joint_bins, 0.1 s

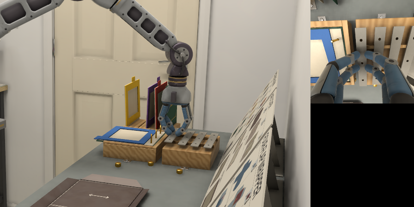R joints 63 54 74 0 52 27, 569 -613 902, 0 0 -100, 0 -100 0, 9, tips 18 -12 145, 18 13 145, -18 13 145, -18 -14 146. Torso joints 461. Camera -889 -939 1304, 94 26 -21, 27 -96 4

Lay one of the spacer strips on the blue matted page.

128 127 127 131 136 126 0 128 129 127 128 127 128 128 127 127 128 129 127 128
